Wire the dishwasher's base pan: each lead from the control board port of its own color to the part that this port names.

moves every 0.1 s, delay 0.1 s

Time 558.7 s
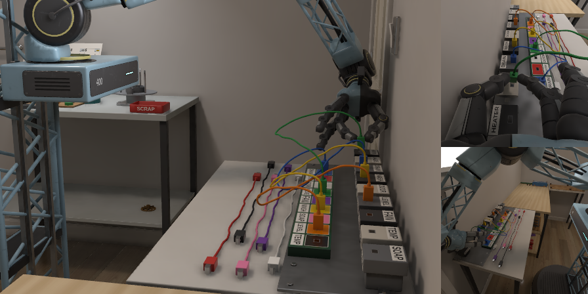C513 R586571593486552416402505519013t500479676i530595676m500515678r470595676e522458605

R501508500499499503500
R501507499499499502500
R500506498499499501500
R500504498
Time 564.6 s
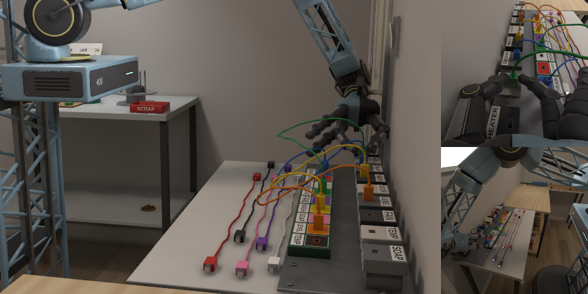C513 R587577591492552415401506513017t500477676i530623658m500517679r470623658e523460605

Rt500516493i500494505m500472486r500494505
Rt500527487i500493506m500457474r500493506
Rt500530484i500490508m500454470r500492506
R500502499i500493505m500454470r500492506
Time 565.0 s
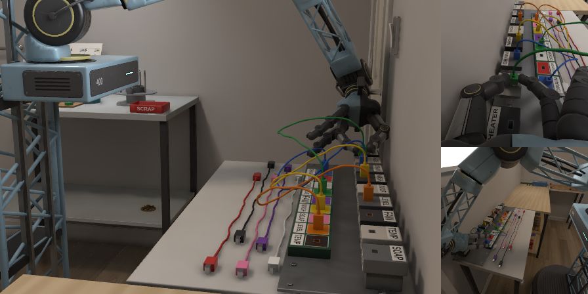C513 R587577590491552415401506514012t500480675i530618663m500515678r470620660e523460605

R500504499t500529485i500495503r500492506
R500506499i500498501m500453470r500492505
R500509499t500528486i500501499r500492505
R499512499m500454471r500492505
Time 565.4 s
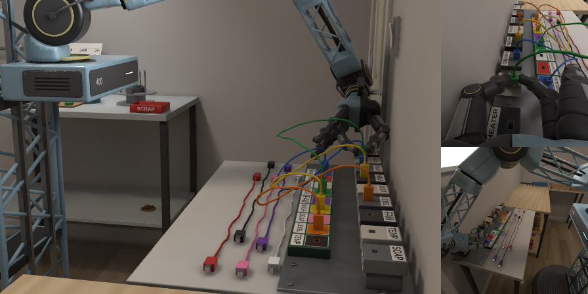C513 R587578590491552415401506515011t500481674i530605672m500515678r470611667e524461605

R499513498i500504497r500492505
R499512498t500529485r500492505
R499510498r500492504
hold
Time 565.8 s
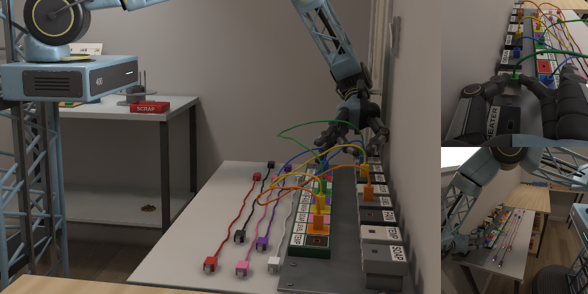C513 R587579591491552415401506515011t500481674i530603674m500515677r470603672e524462606

hold
R499510497r500497501
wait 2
R499508498
R499506499
R500503499
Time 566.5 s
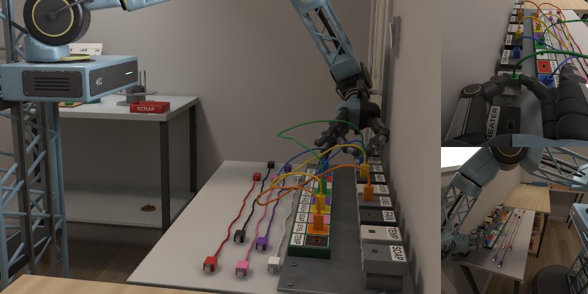C513 R587579591491552415401506515011t500481674i530602674m500515677r470594676e524462606

R500500500
R500499500
hold
hold
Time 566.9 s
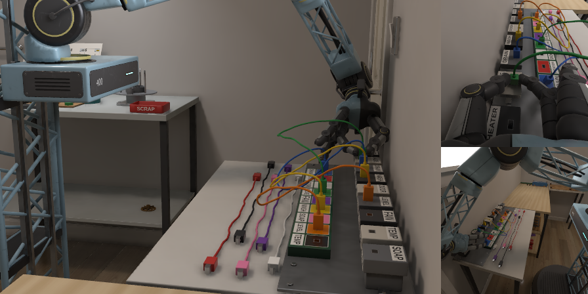C513 R587579591491552415401506515011t500481674i530602674m500515678r470594676e524462606

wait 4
R500499500t500515494i500503498m500474488
Rt500501500i500501500m500499500
Rt500499500m500501500
R500499500
Rt500500499
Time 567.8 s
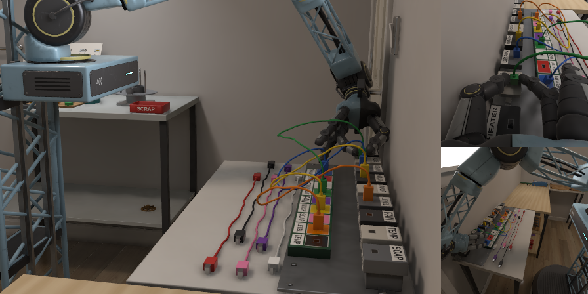C513 R587579591491552415401506514015t500479675i530602674m500518678r470594676e524462606

Rt500499499m500500499r500502499
Rt500495500i500505497m500506500r500507497
Rt500492500i500513491m500508500r500516491
Rt500490500i500511493r500517491
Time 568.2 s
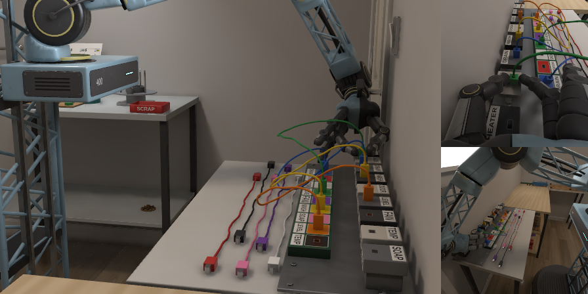C513 R587579591491552415401506514019t500478675i530605672m500520678r470598675e524461606

Rt500490501i500514489m500503500r500516490
R502498502t500490501r500514490
R503496503t500490501i500510492r500512491
R504492507t500491501r500509493
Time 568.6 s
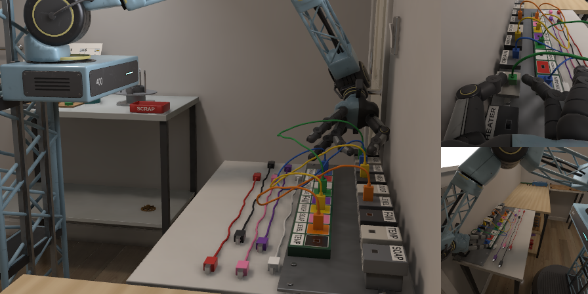C513 R586579591492552415401506514029t500473675i530619662m500525678r470617663e524461606

R505486510t500492501i500504496
R505478514
R505469515i500501499
R504460512
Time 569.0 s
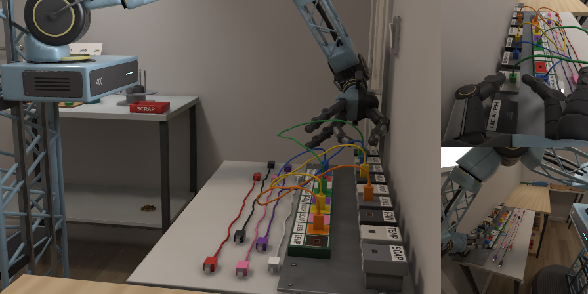C513 R587572595492552415401506513033t500469676i530624658m500525678r470625657e522458607

R502452506
R498450497501501500500t500496500
R492454487502502500500
R483465475502502500500t500499500
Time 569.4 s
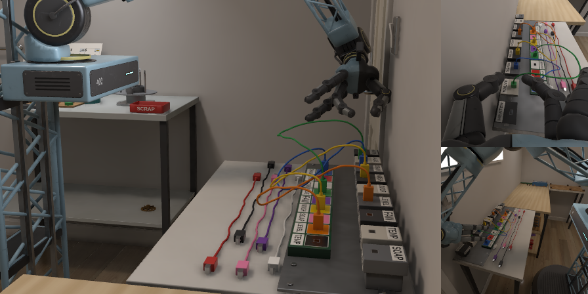C513 R587554596492553415401506513036t500466676i530625657m500525678r470625657e518446606

R476477465502502500500t500504500
R470488458503501500500t500507500
R468494454503501501500t500507500
R466498453503501501500t500505500
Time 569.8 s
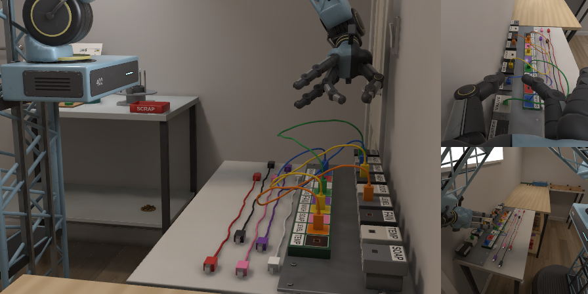C513 R576546581491556418401506515033t500469676i530625657m500525678r470625657e510431596

R466499453503501500500
R466499452503501500500
R466499452503502501500
R466500452504502501500
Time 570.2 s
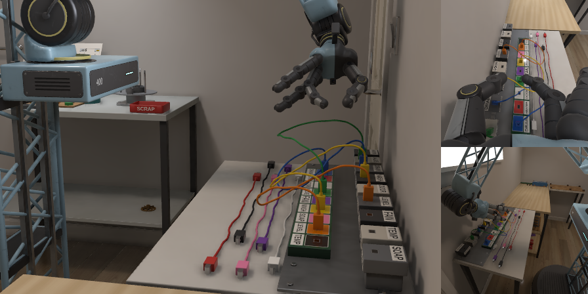C513 R562545561491559420401505515029t500473676i530625657m500525678r470625657e501419584

R466499453
R465498452503501500500
R466499452503501500500e475482474
R466500452504501500500
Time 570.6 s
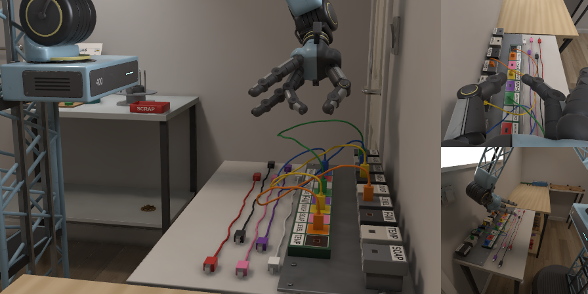C513 R550545544490562422402505517029t500473676i530625657m500525678r470625657e491411574

R466500453
R466499453503501500500
R467499453503501501500
R466499452504501501500
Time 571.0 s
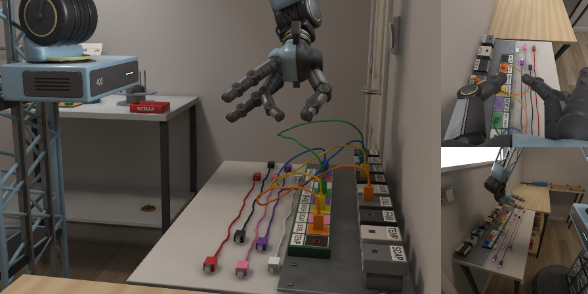C513 R534545522489566425402504518029t500473676i530625657m500525678r470625657e481404565

R466499452503500500500
R466500453503500500500
R467501454503501500500
R468506455503501500500
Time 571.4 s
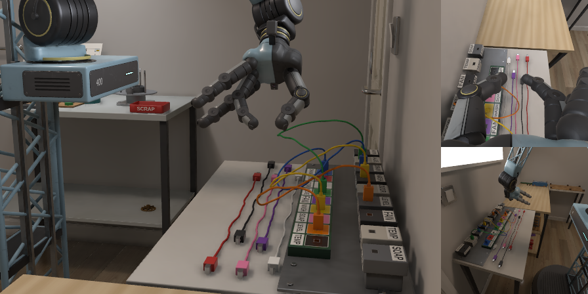C513 R520545502488569429402502519029t500473676i530625657m500525678r470625657e471399557

R470513458503501500500
R473524463503500500500e498509474
R477534467502500500500e506517470
R479542471502500500500
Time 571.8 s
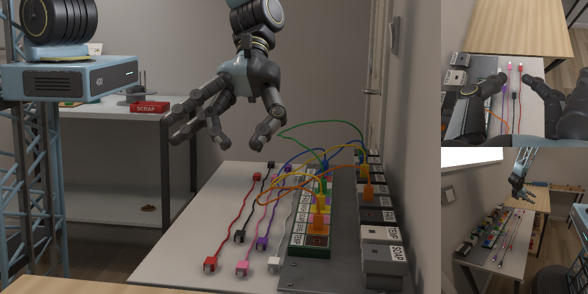C513 R508553485487572432402501519029t500473676i530625657m500525678r470625657e466399549

R481546473503501500500
R482546475503501500500
R484545477502500500500
R487541482502500500500
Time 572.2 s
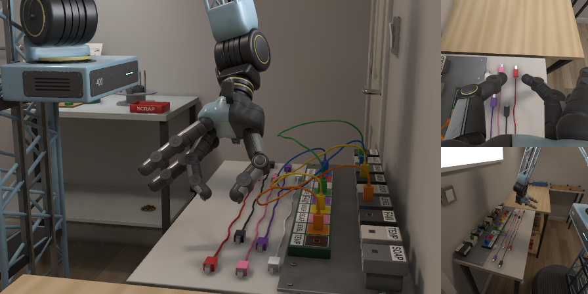C513 R500572473486574435402500521029t500473676i530625657m500525678r470625657e472410535

R492535488
R496526494
R498517499
R500508500
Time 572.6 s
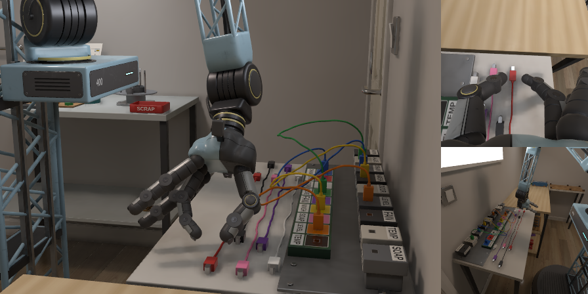C513 R497585469486575436402500521029t500473676i530625657m500525678r470624657e478421526

R500503500
hold
hold
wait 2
R500504497501499500500
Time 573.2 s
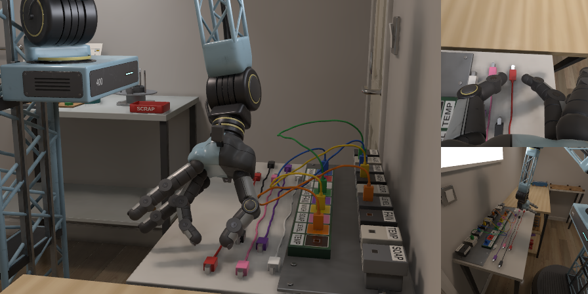C513 R497586469486575436402500521029t500473676i530625657m500525678r470624657e479423525

R500508494
R500513493501499499500
R500514495501499499500
R499513498
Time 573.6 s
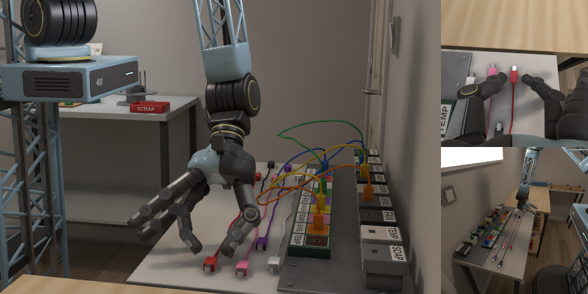C513 R498590467487576436402500520029t500473676i530625657m500525678r470624657e479425523

R499510499
R499507500
R500504500
Re499503496
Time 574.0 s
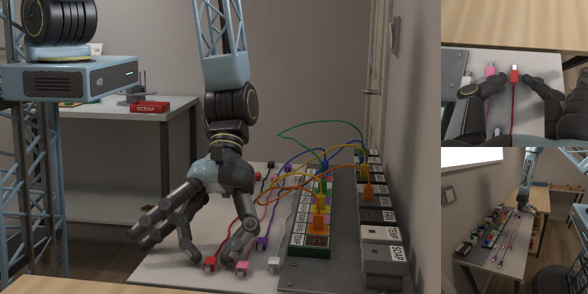C513 R497594466488576436402501519029t500473676i530625657m500525678r470624657e480429521

hold
hold
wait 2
Rt500503500m500496500
Rt500505500m500495500
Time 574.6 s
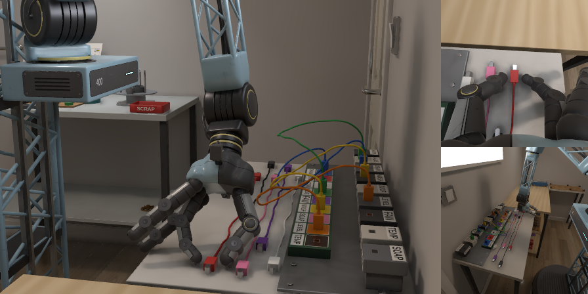C513 R497594466489576436402501519028t500474676i530625657m500525678r470624657e480429520

Rm500495500
Rt500505500m500495500
Rt500505500m500495500
Rt500506500m500495500
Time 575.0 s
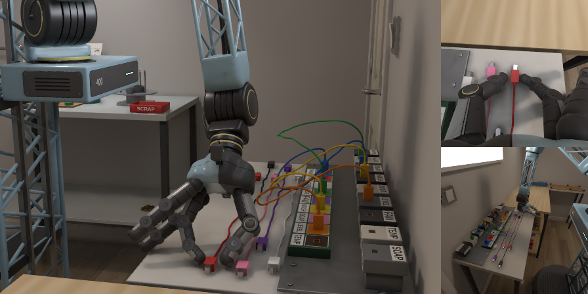C513 R498594466489576436402501519022t500475676i530625657m500520678r470624657e480429520

Rm500495500
Rt500507499m500495500
Rt500503499m500498499
Rt500507497i500497502m500492496r500499501
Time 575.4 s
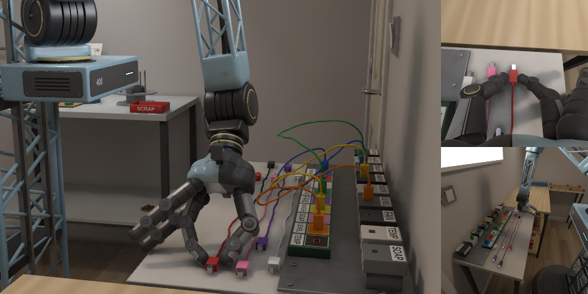C513 R498593466489576436402502519016t500477677i530625657m500516679r470624657e480429520

Rt500512495i500493506m500485493r500495505
Rt500515494i500493506m500482492r500491508
R498502500i500492506
R499499500i500492506
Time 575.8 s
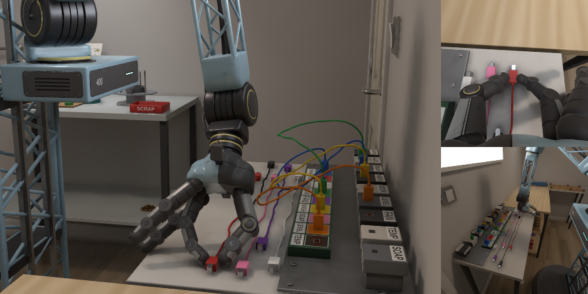C513 R498594466489576436402501519013t500478676i530619661m500514677r470622659e480429520

R501491501502500501500i500492506r500492506
R503480502503500500500i500492505r500492506
R506467504505500499500i500492505r500492506
R508457506508500498500t500509497i500492505m500488495r500492505
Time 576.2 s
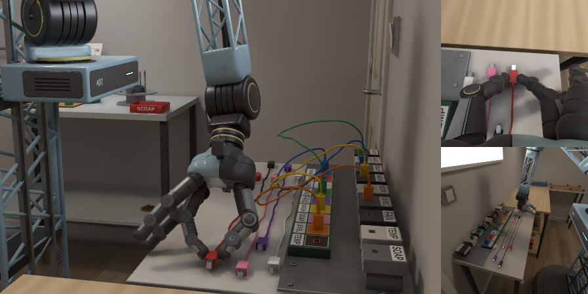C513 R498590467488578438402499519012t500479676i530610668m500514677r470614666e478425522

R510452507510500498500t500508498i500492505m500490497r500492505
R511451508511500498500t500509497i500492504m500488495
R513451508512500497500t500511496m500485494r500494503e456466510
R514453510513501497500t500512496m500483493r500494503e454471504
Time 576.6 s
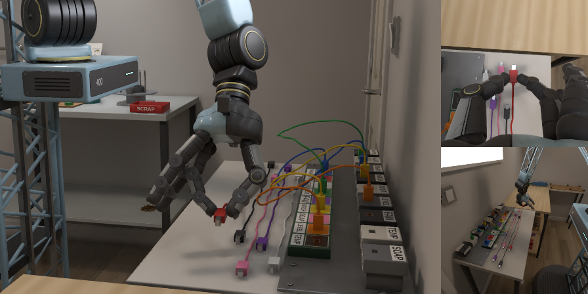C513 R502571470490585448402500519013t500479676i530601674m500515678r470606671e465409530

R515455511514501497500t500513495i500496501m500482492r500494503e456477500
R520460518515500497500r500494503e462484497
R525466525516500497500r500495502e468491493
R530474532518500497500e476499489
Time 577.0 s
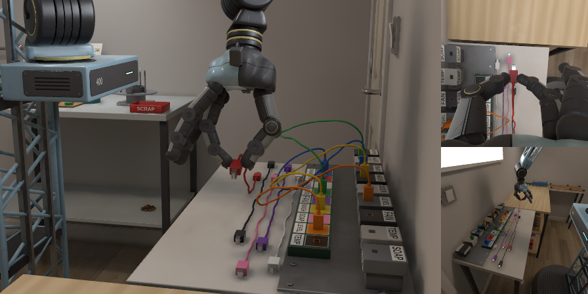C513 R508553475493593465402500520012t500479676i530595676m500515678r470599674e448399531

R534479536520501496500e483504485
R535484540520501496500e489507482
R534486542519500496500e489512474
R531491544518500496500e485520463
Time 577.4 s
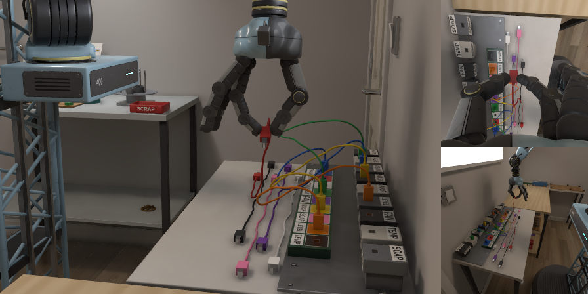C513 R521544491498599489402500520012t500479676i530594676m500515678r470595676e441399527

R528494546518500496500e482528455
R524497548517500496500e483534452
R523500550516500496500e485540451
R522501551515500496500e492540457
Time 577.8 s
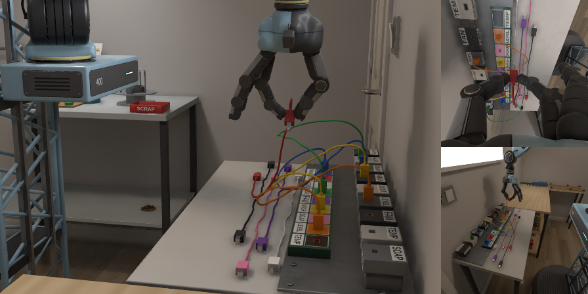C513 R532541508502600510402500520012t500479676i530594676m500515678r470595676e435408511

R522502552516500496500
R522501552516500496500
R522502553515500496500
R521503552515501497500
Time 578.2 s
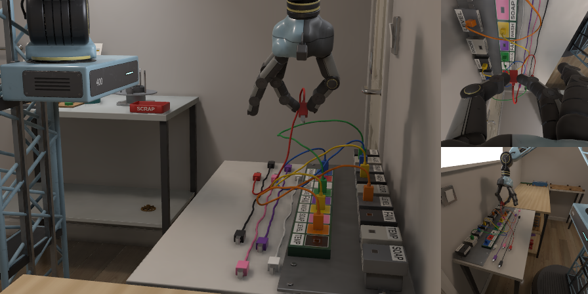C513 R542541532507594532402501520012t500479676i530594676m500515678r470595676e436422499

R521504551515501497500
R520510547514500497500
R518518542514500496500
R516531534513500497500e520545480
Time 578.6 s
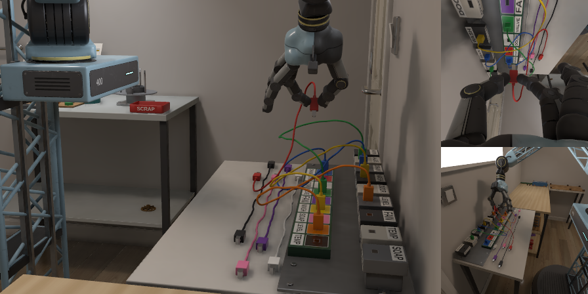C513 R551543553511586550402501521012t500479676i530594676m500515678r470595676e442433492

R514541527512500497500
R513548522510500498500
R511550518509501498500
R508546513507501498500e510561482
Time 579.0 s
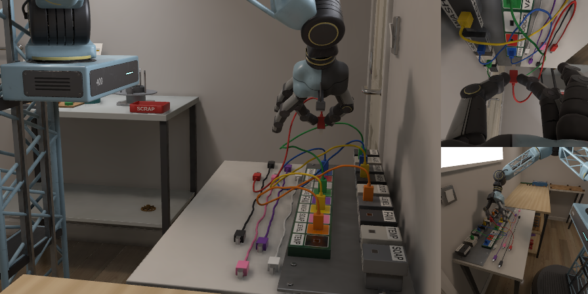C513 R556555564513577562402501520012t500479676i530594676m500515678r470595676e451453485

R505540510505500498500e502561482
R503531506503500499500e499553486
R501523503e498539491
R500514502t500509497i500500501m500487495r500498501e497526494
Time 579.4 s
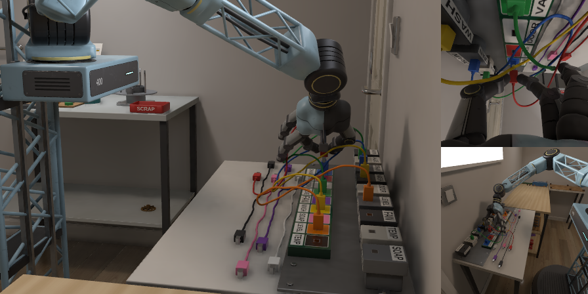C513 R560573569515571569402501520012t500479676i530594676m500515678r470595676e454477478

R500508501t500506498m500492497e497517496
Rr500499500e498507498
R500502500
Rt500506498i500500499
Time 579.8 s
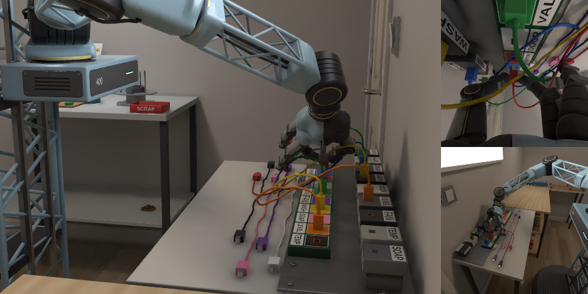C513 R560579570515571569402501521013t500479676i530595676m500515678r470594676e453485476

hold
hold
R500502499500500501500
R501504499501500502500
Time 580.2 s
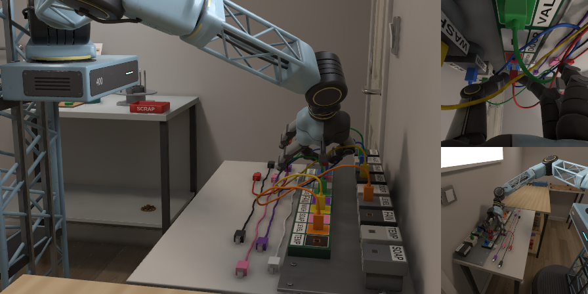C513 R560579570515571569402501521013t500479676i530594676m500515678r470594676e453485476

R502507500501500503500
R502508500
R501508501500499502500
R500506500
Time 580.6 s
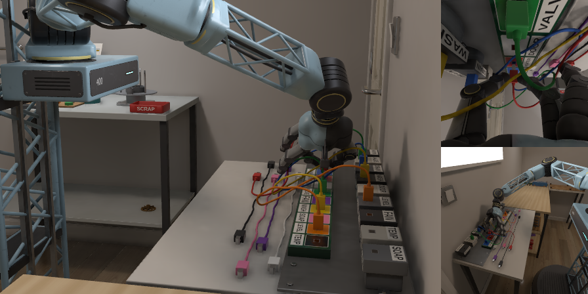C513 R560582570513571570402497521013t500479676i530594676m500515678r470594676e455487477

R500504500
R500503500
hold
hold
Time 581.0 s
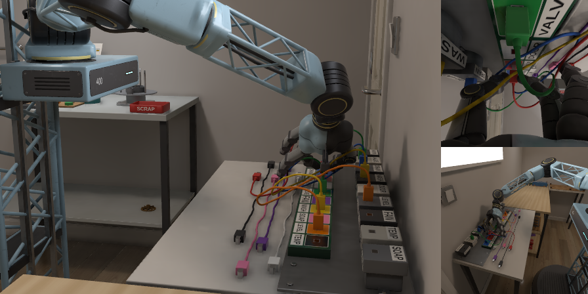C513 R560584570512571570402496520013t500479676i530594676m500515678r470594676e456488477

Rt500507498m500489496r500501500
Rt500508497m500487495
Rt500510496m500486494
Rt500511496m500484493
Rt500513495m500481492r500499500
R500501500i500500501
R500502500
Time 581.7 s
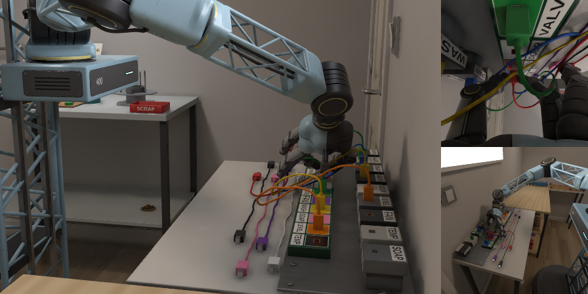C513 R560584570512571570402496520012t500479675i530595676m500515678r470594676e456488477

hold
R500503500
hold
hold
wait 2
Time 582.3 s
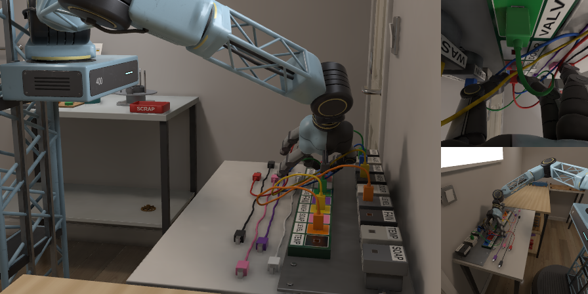C513 R560584570512571570402497520012t500480675i530595677m500515678r470594676e456489477

hold
hold
R500503500
hold
R500504500
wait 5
R500501500
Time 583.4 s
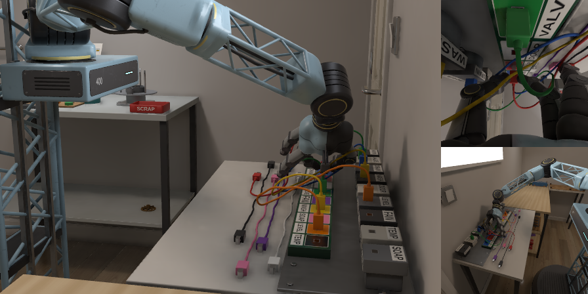C513 R560584570512571570402497520012t500480675i530595677m500515677r470594676e456489477

R500499500
R500498500
R500496500
Rt500508497i500499500m500487495r500500501
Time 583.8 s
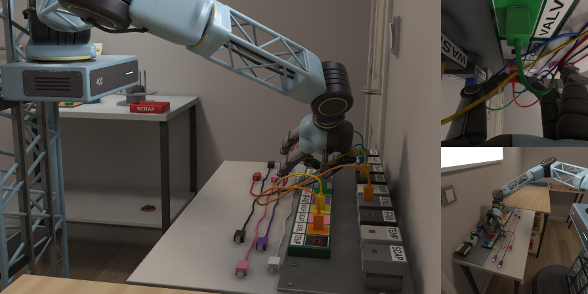C513 R560583570512571570402496520012t500480675i530595677m500515678r470594676e456488477

R500498500t500505499m500492497
hold
Ri500501499
Rr500500499
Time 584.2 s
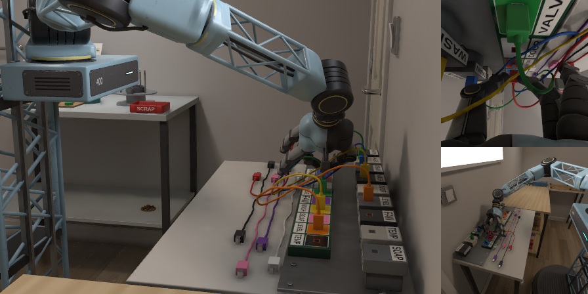C513 R560583570512571570402496520013t500479676i530594677m500515678r470595677e456488477

hold
hold
R500500501502500499500
R500501501503500499500
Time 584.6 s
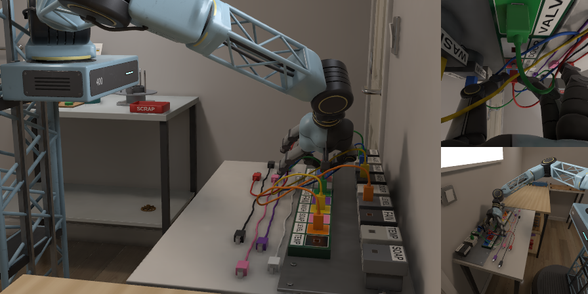C513 R560582570512571570402497520013t500479676i530595676m500515678r470594676e456488477

R500502501504500499500
R500503501504500499500
R500503501
R500502500
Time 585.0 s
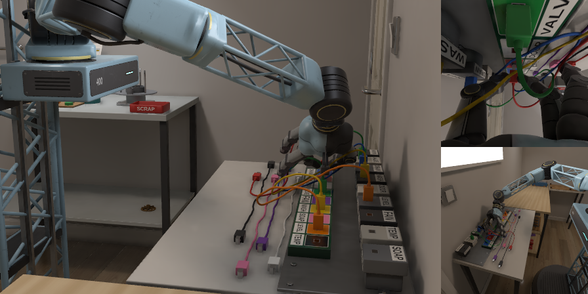C513 R560583570513567573402497520013t500479676i530595676m500515678r470595676e454493476

hold
hold
R500501500
hold
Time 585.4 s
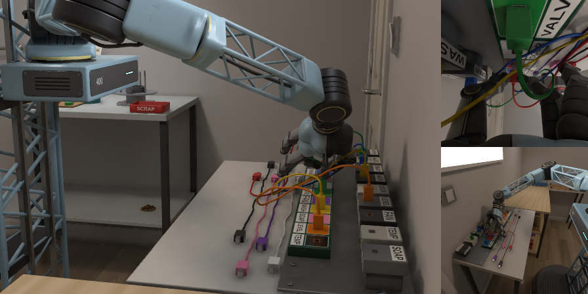C513 R561584570513567573402497520013t500479676i530595676m500515678r470595676e454494476

hold
Rt500508497m500489496
R500502501t500509497m500487495
Rt500510496m500485494
R500503500t500511496m500483493
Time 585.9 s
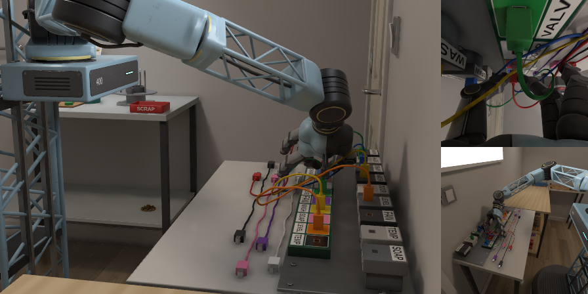C513 R561584570513567573402497520013t500479676i530595676m500515678r470595676e454494476

Rt500512495m500481492
Rr500500501
hold
hold
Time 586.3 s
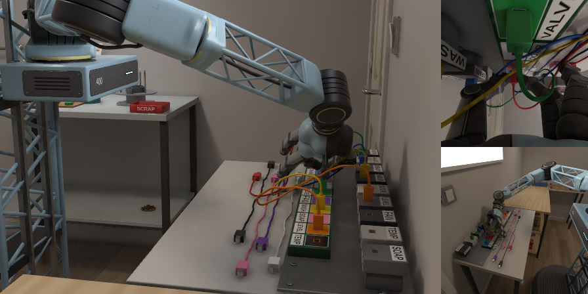C513 R561584570513567574402497520012t500480675i530595676m500515677r470595676e453495476

hold
Rt500517493m500474488
R500503500t500518493m500472487
R500505500
R500507501
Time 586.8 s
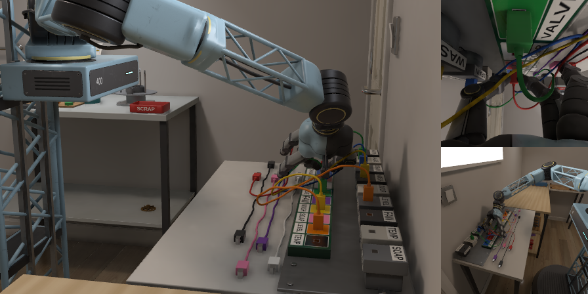C513 R560584570513566574402497520012t500480675i530595676m500515677r470595677e453495476

R500507502
R500508503
hold
hold
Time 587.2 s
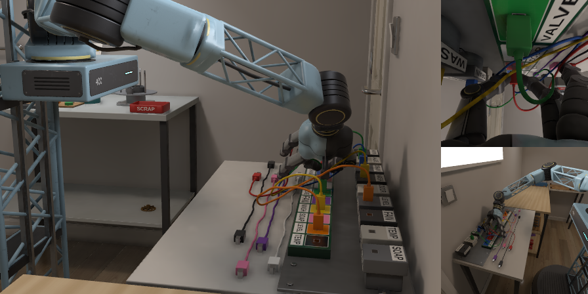C513 R560585569513566574402497520011t500480675i530595676m500515677r470595677e453495476

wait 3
R500506503
R500504503
R500503502
R500503502
